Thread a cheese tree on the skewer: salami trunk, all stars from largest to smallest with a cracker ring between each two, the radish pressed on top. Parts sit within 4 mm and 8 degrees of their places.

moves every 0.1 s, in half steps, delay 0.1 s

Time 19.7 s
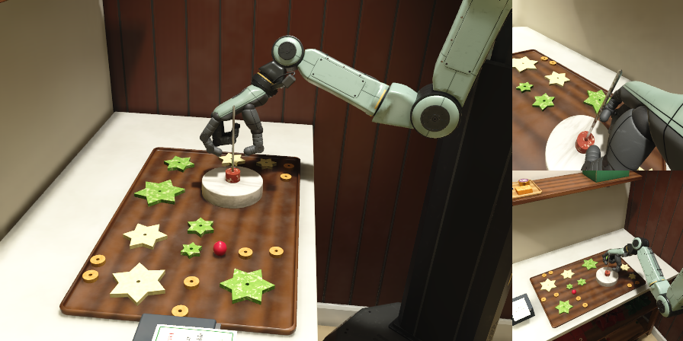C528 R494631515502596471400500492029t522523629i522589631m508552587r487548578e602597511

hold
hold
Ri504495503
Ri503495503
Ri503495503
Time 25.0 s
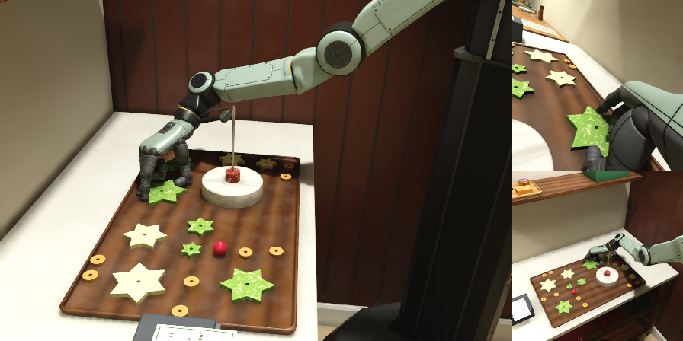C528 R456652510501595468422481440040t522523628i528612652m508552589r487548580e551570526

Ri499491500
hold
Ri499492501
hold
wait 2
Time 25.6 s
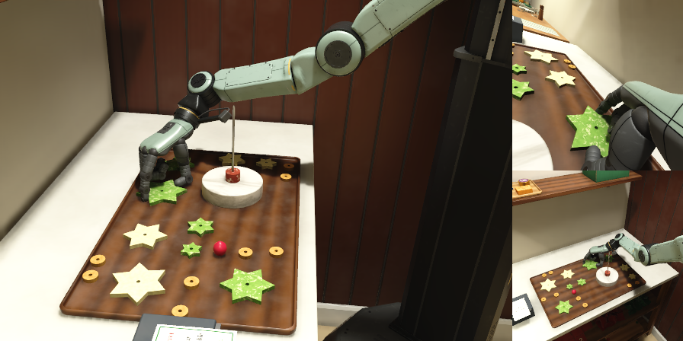C528 R456652510501595468422481440040t522522629i528610651m508552589r487548580e551570526

R502490501
R502474501
R501458503500504500500
R506446502500508500500
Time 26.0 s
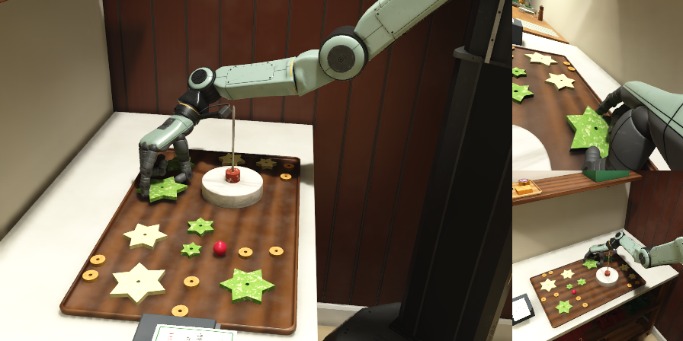C528 R456648510501595468422481440040t522522629i528609652m508552589r487548580e553572526

R509442504500510500500
R511438505500512500500
R513432506500516500500
R515426505498516499500
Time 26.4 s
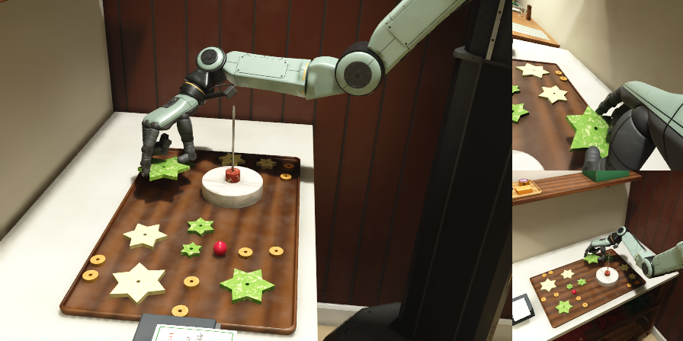C528 R458633511497595469416481449040t522521629i528609652m508552589r487548580e564582522

R522422505498516499500
R525418507500518500500
R530416506500520500500
R539414506500520500500
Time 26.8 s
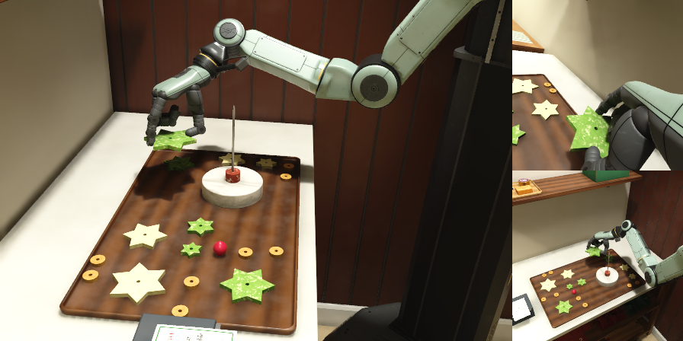C528 R463615512492595470410480461040t522521629i528609652m508552589r487548580e573587520

R547414507498522499500
R557412509498522499500
R569420508498522499500
R586444502499522497500
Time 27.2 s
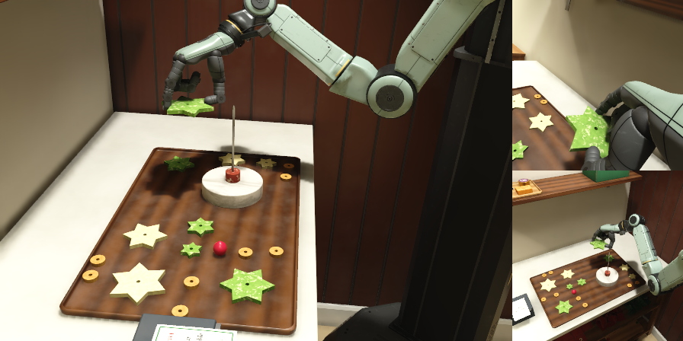C528 R474598514487595471405480476040t522521629i528609652m508552589r487548580e579590518

R595468497499520497500
R591490491501516498500
R574502491501510498500
R544506493499506497500
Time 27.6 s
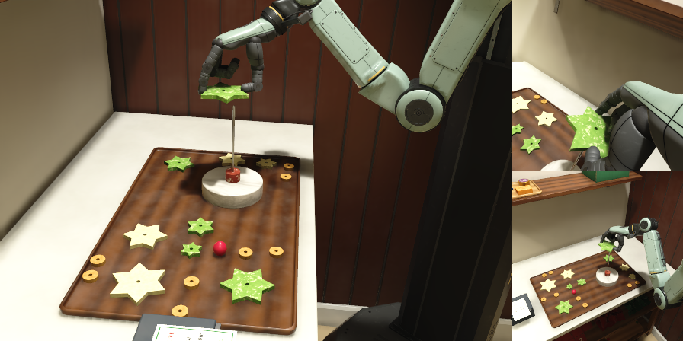C528 R493592513483595473403480490040t522521629i528609652m508552589r487548580e594596514

R520506498
hold
hold
hold
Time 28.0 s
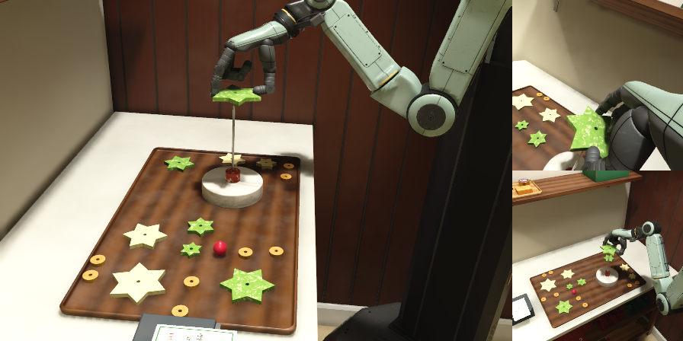C528 R497593513484595473402481492040t522521629i528609652m508552589r487548580e600597512

hold
R498512499502500501500
R497524501
R497526501
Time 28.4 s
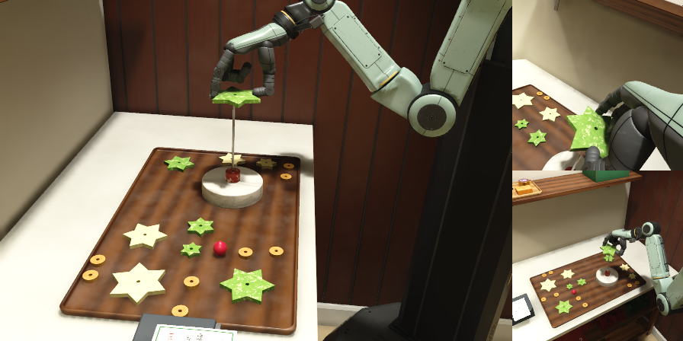C528 R497595513483595473402481491040t522521629i528609652m508552589r487548580e602597511

R500522500
R500522500
R500526500
R500538500
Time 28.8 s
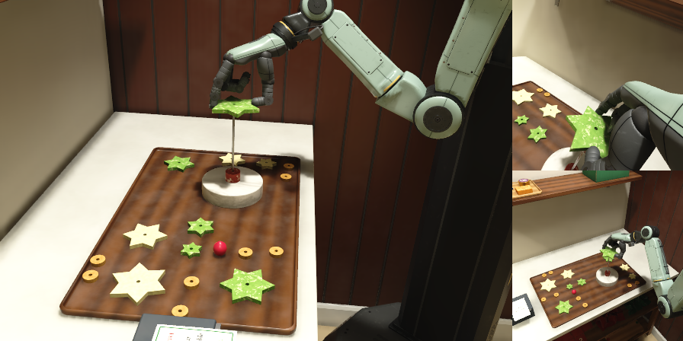C528 R497600513483595473402481491040t522521629i528609652m508552589r487548580e604598510

R500550500499500502500
R500564500497500501500
R502576501
R502582501
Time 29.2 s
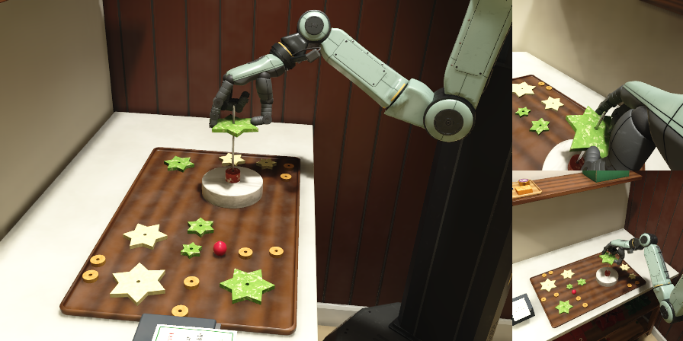C528 R497612513483595472402480491040t522521629i528609652m508552589r487548580e609598509

R500586500
R500582500
R500574500
R500554500
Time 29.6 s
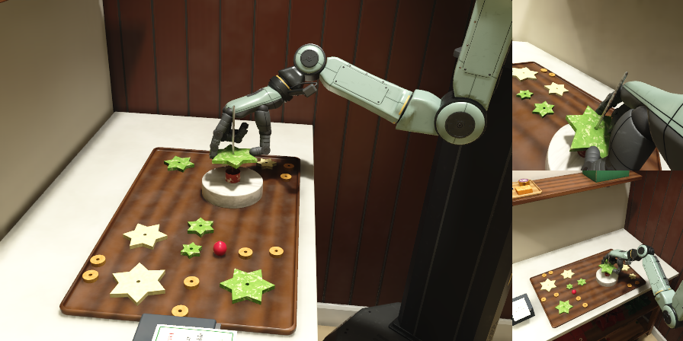C528 R497631513484595472402481491040t522521629i528609652m508552589r487548580e614599507

R502534501
R502516501
hold
hold
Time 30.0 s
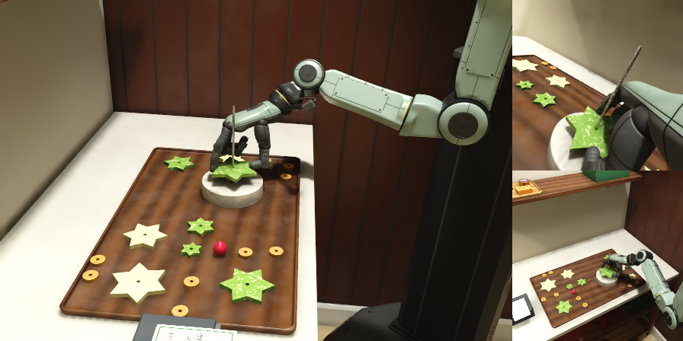C528 R497637513483595472402480492040t522521629i528609652m508552589r487548580e616599506

Rt500501500i500500501
Rt500501500i499494502
Rt500499500i499494501
Rt500499500i499495501
